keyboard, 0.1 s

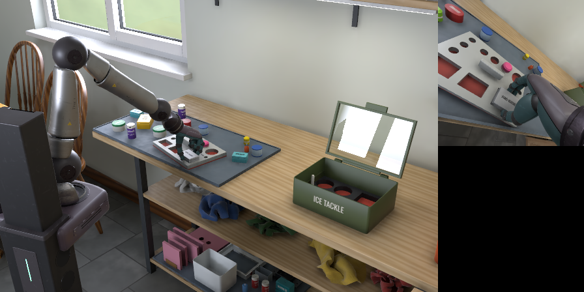R -128 838 1626, 0 100 -1, 81 0 58, 40, tips 16 18 125, 24 74 125, 7 74 126, -10 43 56, -22 41 51. Base. Camera 879, -1 44 90, 100 2 0

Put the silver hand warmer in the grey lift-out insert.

> r2 z5 thumb 0 -3 0 index 0 2 0 middle 0 3 0
